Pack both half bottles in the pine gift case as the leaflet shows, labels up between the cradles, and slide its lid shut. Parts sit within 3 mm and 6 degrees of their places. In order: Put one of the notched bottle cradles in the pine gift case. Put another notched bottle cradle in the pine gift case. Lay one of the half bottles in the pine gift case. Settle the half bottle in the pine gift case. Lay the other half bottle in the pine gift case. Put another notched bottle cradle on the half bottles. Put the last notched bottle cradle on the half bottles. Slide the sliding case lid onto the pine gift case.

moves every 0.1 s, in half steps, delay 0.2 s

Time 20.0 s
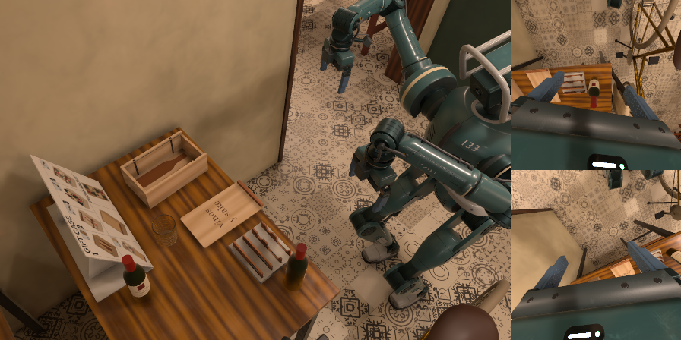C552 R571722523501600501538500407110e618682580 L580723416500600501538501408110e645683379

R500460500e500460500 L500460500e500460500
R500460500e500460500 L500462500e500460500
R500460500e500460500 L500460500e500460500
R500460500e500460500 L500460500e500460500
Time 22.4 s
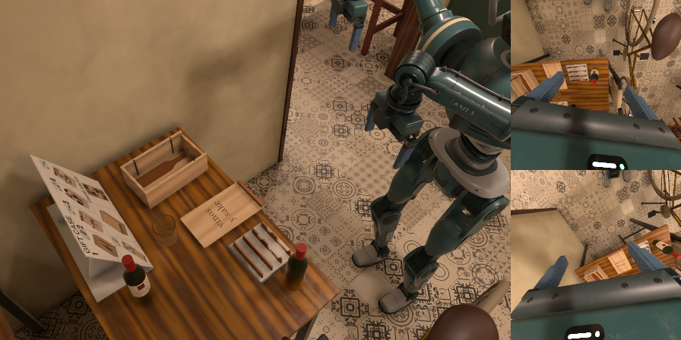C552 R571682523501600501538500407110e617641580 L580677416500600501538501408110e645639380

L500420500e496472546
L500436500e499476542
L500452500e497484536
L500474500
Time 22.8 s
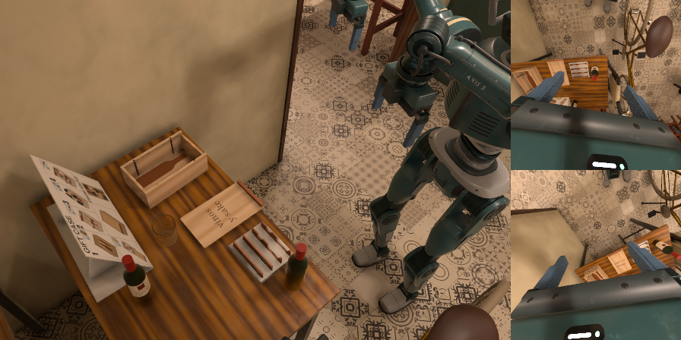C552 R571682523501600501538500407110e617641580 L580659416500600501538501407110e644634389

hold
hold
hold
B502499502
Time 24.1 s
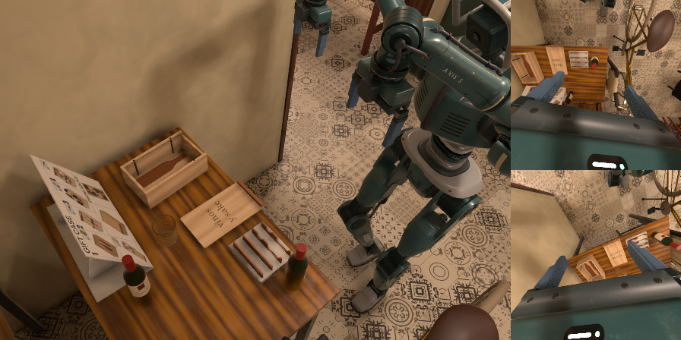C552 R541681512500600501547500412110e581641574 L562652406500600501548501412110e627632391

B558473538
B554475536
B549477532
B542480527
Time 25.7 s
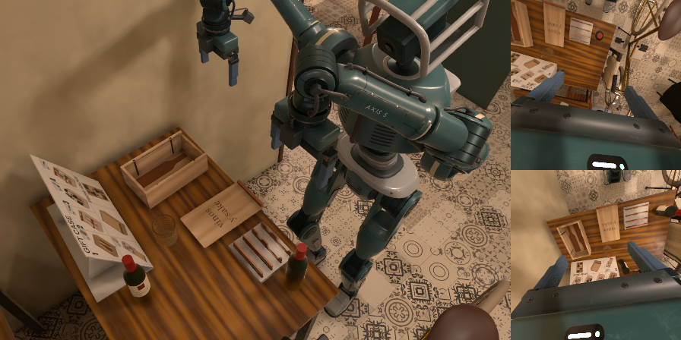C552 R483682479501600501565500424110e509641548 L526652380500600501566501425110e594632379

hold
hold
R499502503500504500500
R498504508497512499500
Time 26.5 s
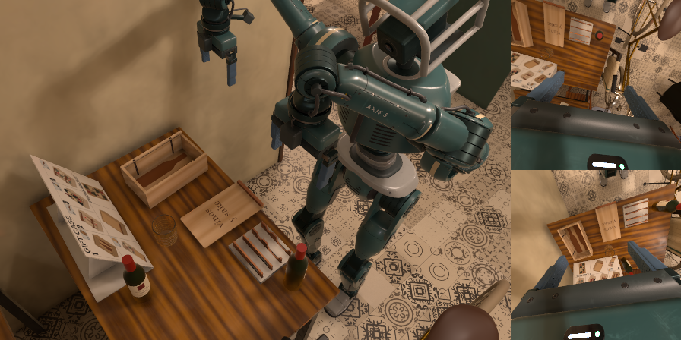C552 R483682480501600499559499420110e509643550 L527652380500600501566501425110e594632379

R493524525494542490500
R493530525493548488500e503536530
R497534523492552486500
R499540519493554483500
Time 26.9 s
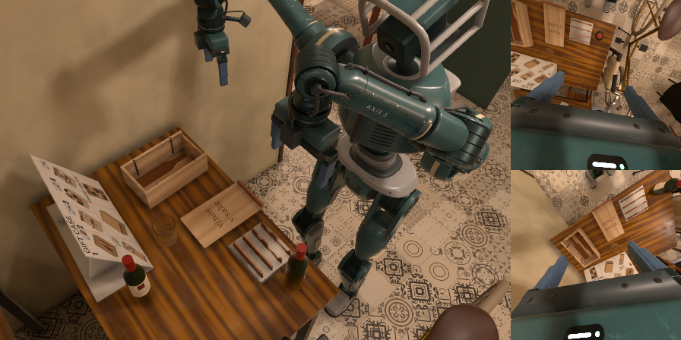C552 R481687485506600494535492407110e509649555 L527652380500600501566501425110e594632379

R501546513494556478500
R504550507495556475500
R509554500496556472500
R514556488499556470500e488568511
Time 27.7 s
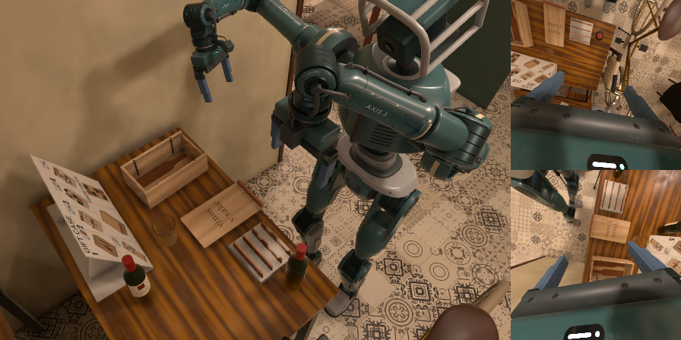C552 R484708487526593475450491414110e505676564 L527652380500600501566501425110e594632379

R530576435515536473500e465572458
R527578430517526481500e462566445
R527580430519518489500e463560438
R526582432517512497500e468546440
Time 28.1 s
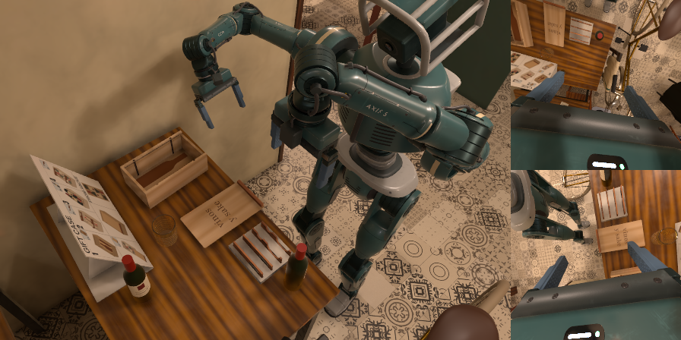C552 R490723475539588471425512435110e498693557 L526652380500600501566501425110e594632379

R527582434515506503500e470536434
R528578436516502507500e472530433
R530572439514498513500e474524430
R530566444513496515500e477518430
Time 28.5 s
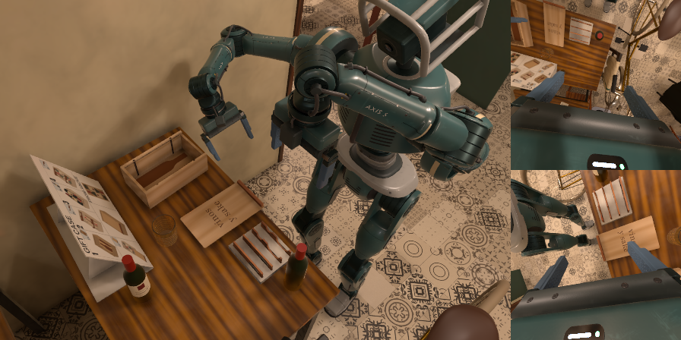C552 R496741461540589480420523445110e491704544 L527652380500600501566501425110e594632379

R531560448512494516500e480512431
R529554454510494517500e483506436
R525548458509492520500e484500435
R521542463507492521500e487498441
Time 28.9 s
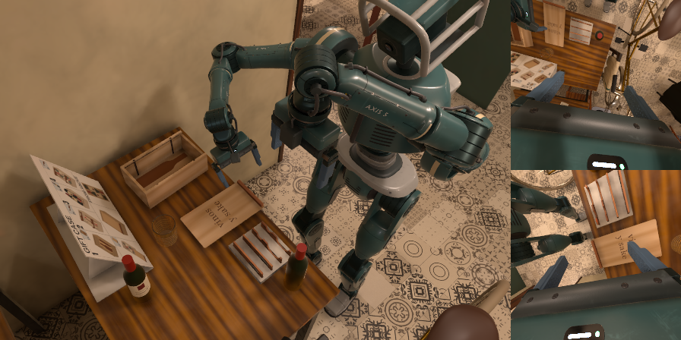C552 R502756448531595491419521445110e486709528 L527652380500600501566501425110e594632379

R519536469505492520500e490494446
R518530474504492519500e493492451
R512526477503492517500e494492457
R510522481502494515500e496492464
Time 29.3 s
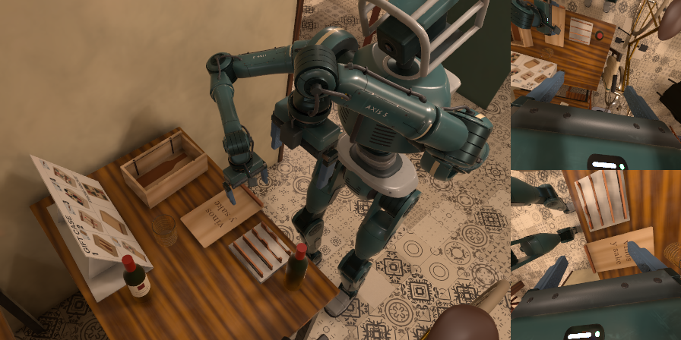C552 R507765440516599498420512441110e483708515 L527652380500600501566501425110e594632379

R507518484501494513500e497492470
R505512488500496512500e498492476
R502508492500496509500e499494482
R503506496501498506500e499496487
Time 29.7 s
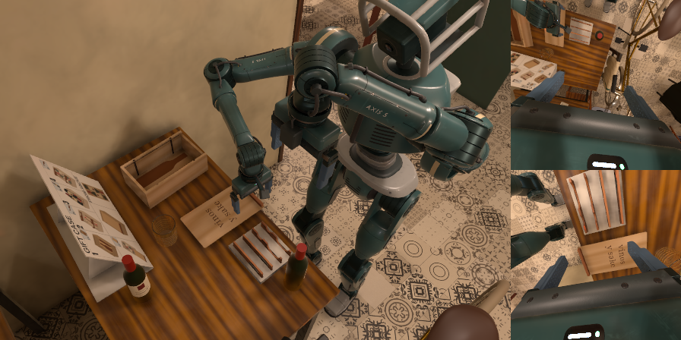C552 R509771436505600500423504437110e482707506 L527652380500600501566501425110e594632379

hold
hold
R500500500
hold
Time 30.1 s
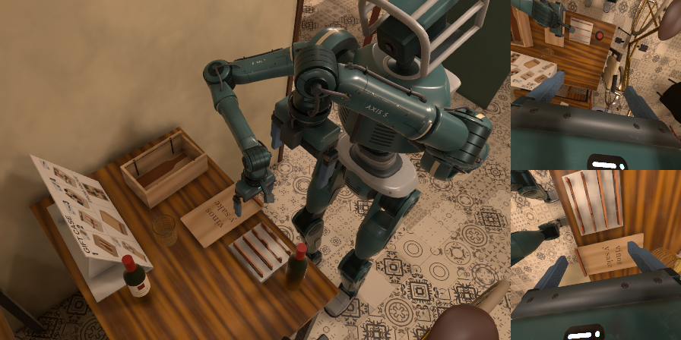C552 R510772435500600500423500436110e482706503 L527652380500600501566501425110e594632379

hold
R513518495500498500460
R529536491500498500460
R541552486500500500460
R547560482500502500460
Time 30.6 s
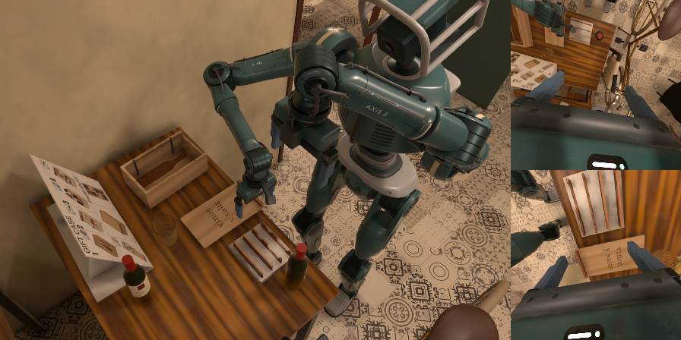C552 R512775434500600500424500435105e482706502 L527652380500600501566501425110e594632379

R550566483500500500460
R546566483498500501460
R541564486498500501460
R531560490500500500464
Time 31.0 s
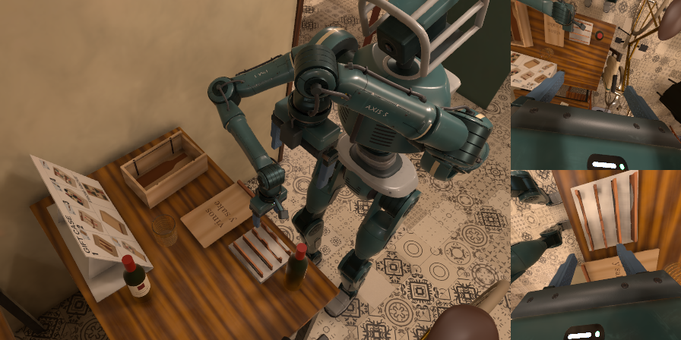C552 R522788431500600501424500435069e486715495 L527652380500600501566501425110e594632379

R519552494
R507542496
R502524499
hold
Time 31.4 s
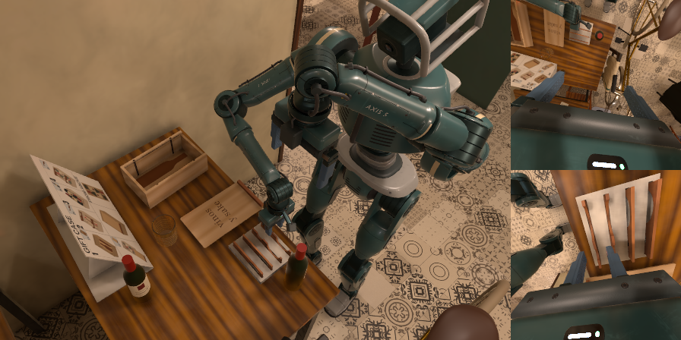C552 R528800428500600501424500435033e490722490 L527652380500600501566501425110e594632379

hold
R503524501
R503546501
R503548501
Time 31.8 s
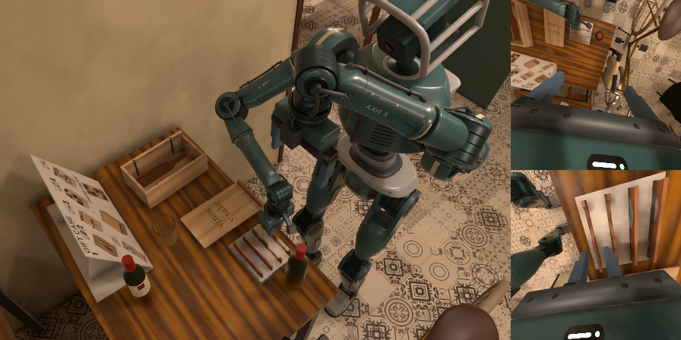C552 R528802428500600500424500435029e491724490 L527652380500600501566501425110e594632379

R502536499
R501520502
hold
hold
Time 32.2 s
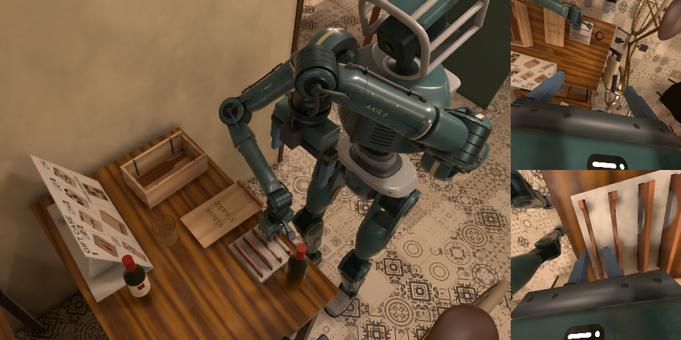C552 R529812429500600501424500435029e494728489 L527652380500600501566501425110e594632379

R500500500
R499500498500500500472
hold
hold
hold
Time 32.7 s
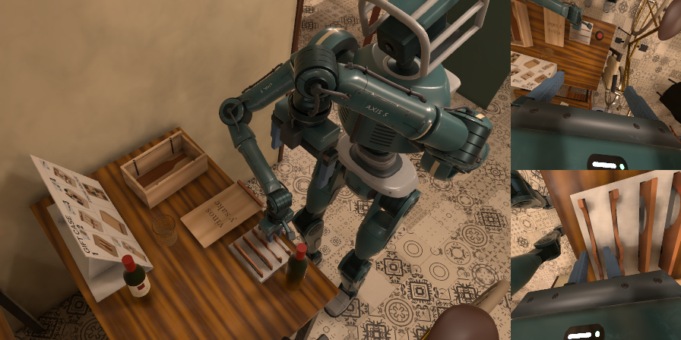C552 R528812429500600500424500435024e494728489 L527652380500600501566501425110e594632379

hold
hold
R500496500
R500472500
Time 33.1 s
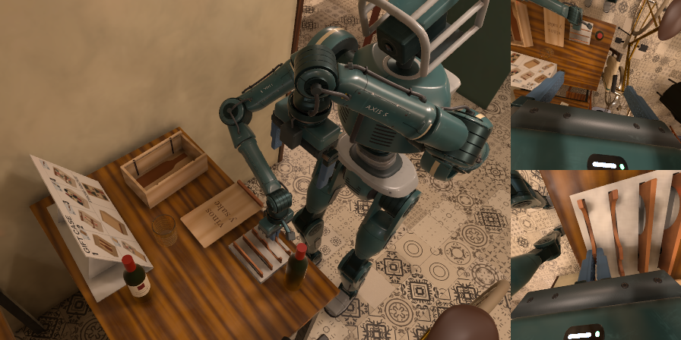C552 R528812429500600500424500435005e494728489 L527652380500600501566501425110e594632379

R501444502
R496416505
R488398511
R468398532
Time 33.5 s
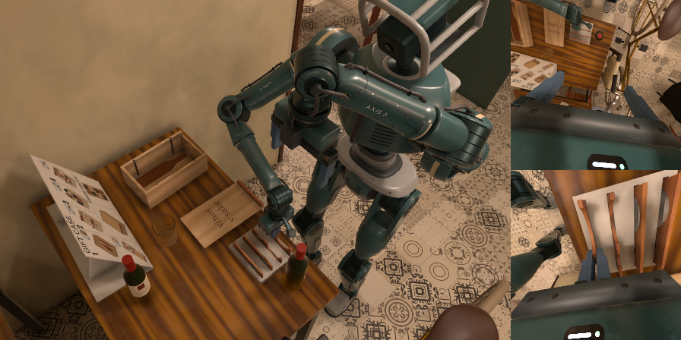C552 R528806429500600500424500435005e492726490 L527652380500600501566501425110e594632379

R445412554500498500500
R427440571
R416464579502498499500e480446603
R412482584
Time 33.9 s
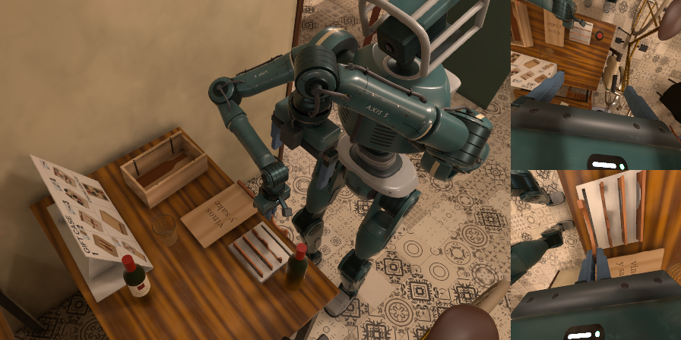C552 R521785435500600499424499435005e485715499 L527652380500600501566501425110e594632379

R410492585
R410498585500498500500
R408500586
R408502586501498502500
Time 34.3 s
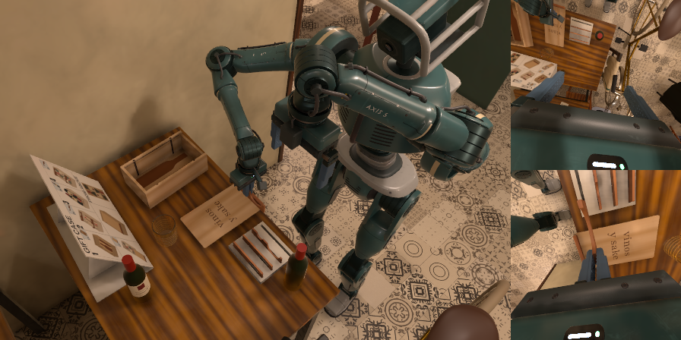C552 R503780453500600500425500434005e483705522 L527652380500600501566501425110e594632379

R410502585501498502500
R410500585
R410500585500498500500
R410502585
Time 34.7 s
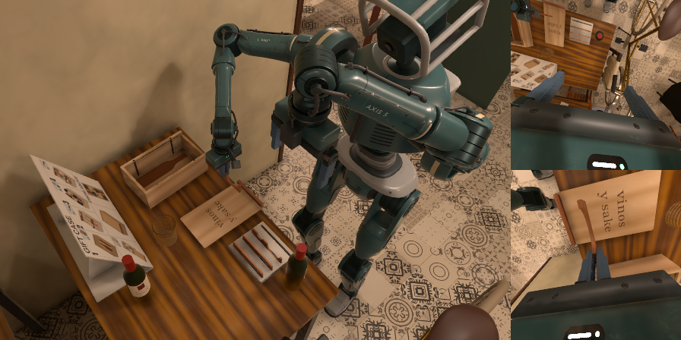C552 R483780471500600500426500433005e488698541 L527652380500600501566501425110e594632379

R410504585501498502500
R410508585501498502500
R414514583
R423520571500498500500
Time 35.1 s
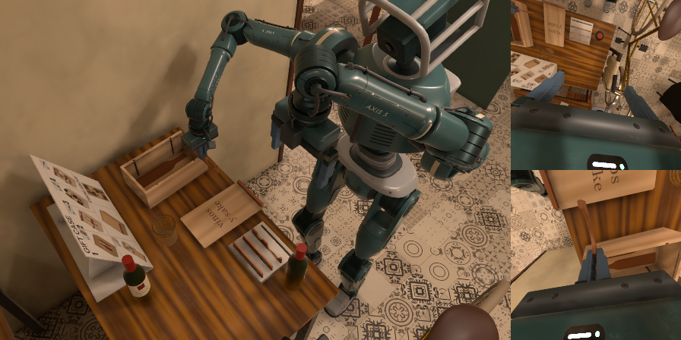C552 R464780490500600500427500432005e494694551 L527652380500600501566501425110e594632379

R437526559
R452526545501498502500
R466520533
R482510517e493498492
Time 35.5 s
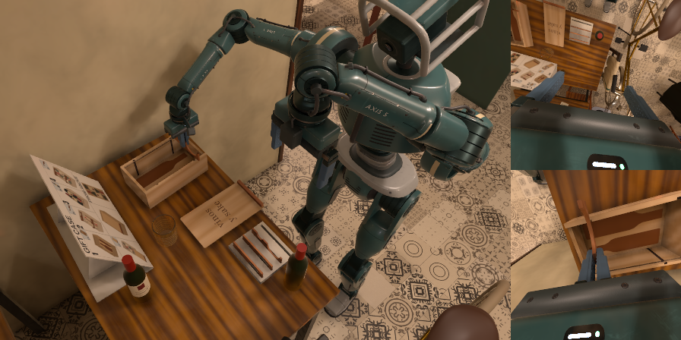C552 R447785506501600500427500431005e494695552 L527652380500600501566501425110e594632379

R494502506
hold
hold
hold
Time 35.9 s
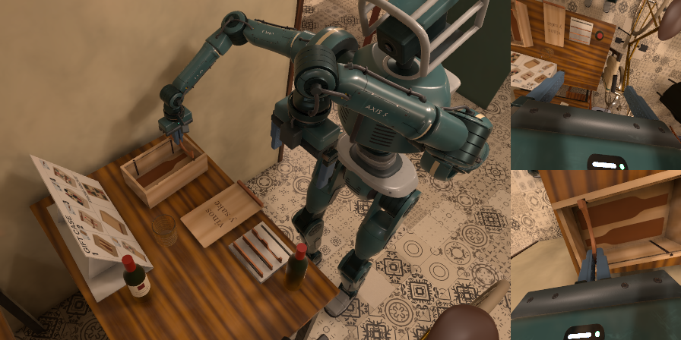C552 R442787510500600500428500431005e493695551 L527652380500600501566501425110e594632379

R502504499
R504508495
R504510495501500497500
R503512498
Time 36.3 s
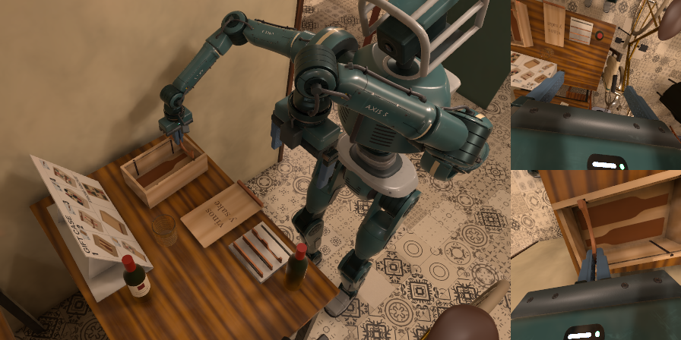C552 R443788510500600500428500431005e493695551 L527652380500600501566501425110e594632379

R500512500
R500510500
R500508500
R500510500
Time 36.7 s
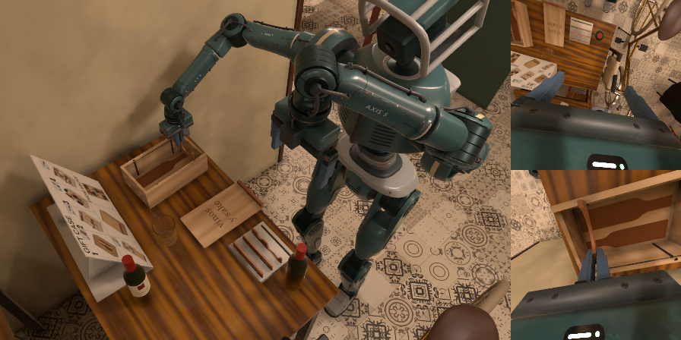C552 R443790510501600501428501431005e493696549 L527652380500600501566501425110e594632380

hold
hold
R500500500
hold
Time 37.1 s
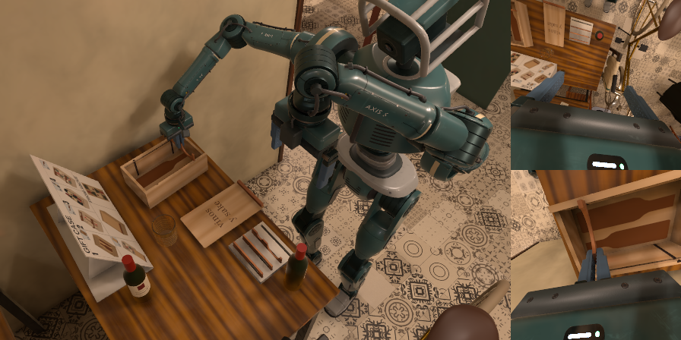C552 R443792510501600501428501431005e492697549 L527652380500600501566501425110e594632379

hold
R500514500
R500534500
R500550500
R500554500
R500556500
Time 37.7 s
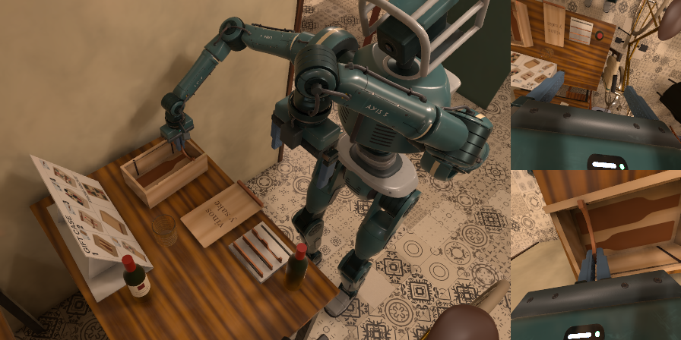C552 R443797510501600501428501431005e492698547 L527652380500600501566501425110e594632379

R500556500
R500548500
R500534500
R500520500
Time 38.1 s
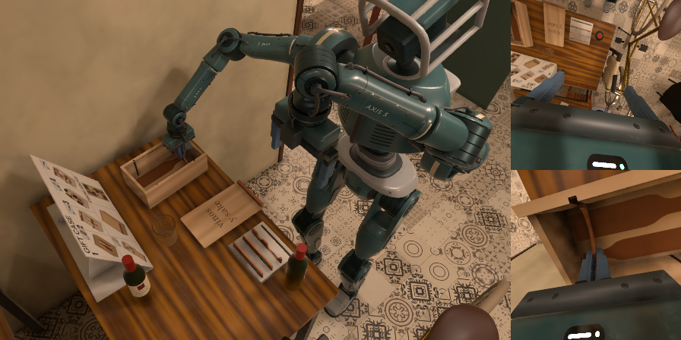C552 R443809510501600501428501431005e490704542 L527652380500600501566501425110e594632379

hold
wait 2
R500500500
hold
hold
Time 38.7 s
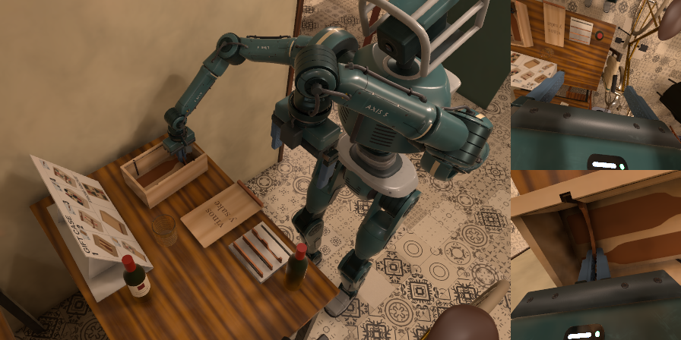C552 R443812510501600501428501431005e490707540 L527652380500600501566501425110e594632379

hold
R500500500500500500523
hold
hold
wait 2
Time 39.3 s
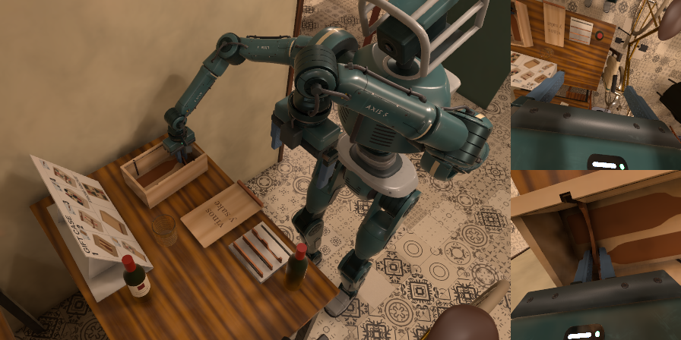C552 R443812510501600501428501431019e490707540 L527652380500600501566501425110e594632379

hold
R500498500
R500476500
R500448500
R500418500
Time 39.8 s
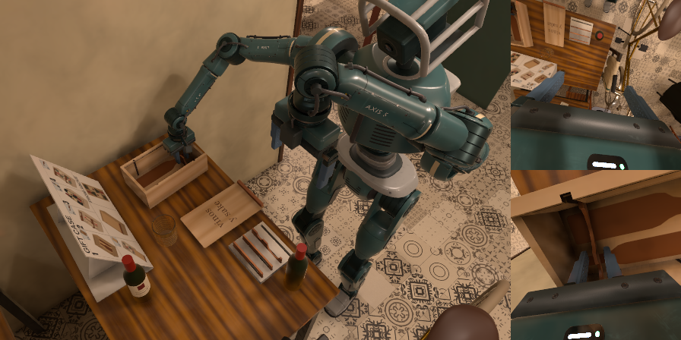C552 R443811510501600501428501431028e490707540 L527652380500600501566501425110e594632380

R505398497
R527412471
R555444439
R572474416500502500500
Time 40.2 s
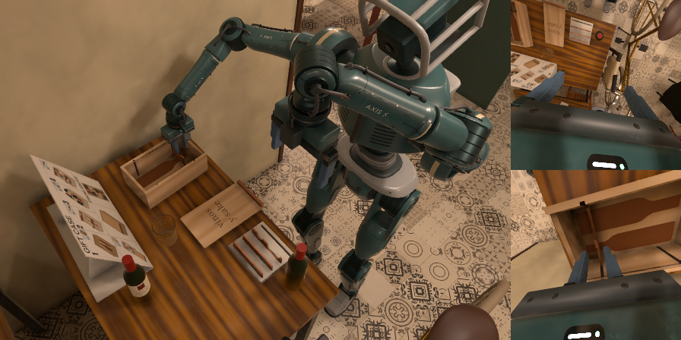C552 R444793509500600500428501431028e492698548 L527652380500600501566501425110e594632380

R580492406
R584502405
R583504407499502498500
R583506407e476514454
